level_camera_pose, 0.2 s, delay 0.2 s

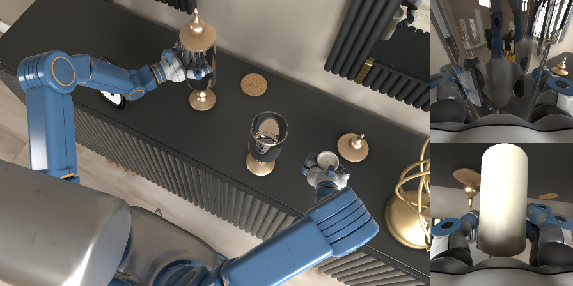R 322 1082 402, 22 57 79, -97 0 26, 57, tips 0 -39 115, 16 41 117, -14 40 117. L -70 959 719, 88 0 47, 47 -1 -88, 95, tips 0 59 117, 15 -59 118, -15 -59 118. Camera 2052, -1 91 41, 100 1 0
R580771350522557579403500526057t500500500i500500500m500500500 L482740430588500547547499412095t500500500i500500500m500500500

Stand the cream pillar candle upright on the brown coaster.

R580762374522557579403500526042t500524491i498478494m498480494 L483740430588500547547500412080t500474500i501524500m501524500
